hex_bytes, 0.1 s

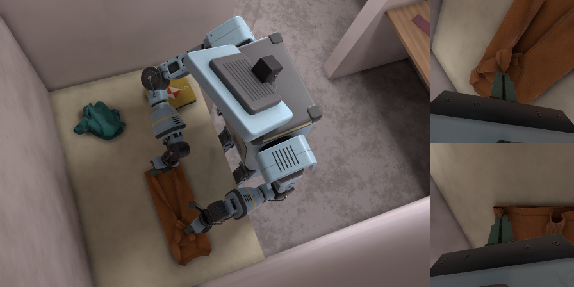R -102 1638 483, -52 82 -23, 76 57 31, 3. L 59 1624 235, -51 83 -23, 58 53 62, 3. Base. Camera 1670, 10 93 36, 99 -11 0

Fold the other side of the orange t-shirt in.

80180D80683B7FF7FEFD67F083181182180E78DFC8800800800
